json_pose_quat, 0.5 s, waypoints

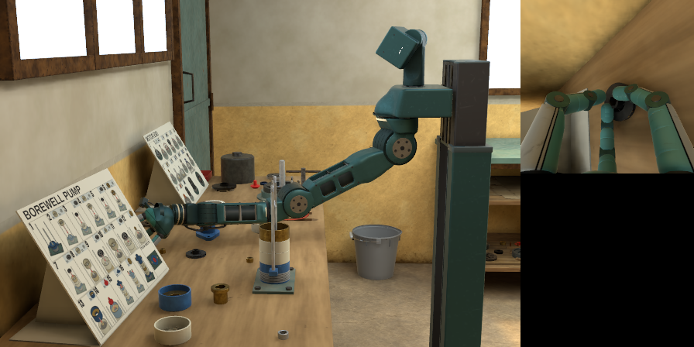R 829 285 26, 73 42 -54, -47 -27 -84, 14, tips 0 -11 148, 15 9 151, -15 9 151. Base. Camera 330 1911 565, 8 -98 -20, -100 -8 -2
{"arm": {"position": [0.829, 0.285, 0.026], "rotation": [0.415, -0.759, 0.441, -0.239], "gripper": 0.014, "thumb": [0.000, -0.011, 0.148], "index": [0.015, 0.009, 0.151], "middle": [-0.015, 0.009, 0.151]}, "base": [0.000, 0.000, 0.000]}

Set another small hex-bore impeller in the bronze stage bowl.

{"arm": {"position": [0.829, 0.285, 0.035], "gripper": 0.000, "index": [0.005, 0.003, 0.146], "middle": [-0.003, 0.002, 0.145]}}
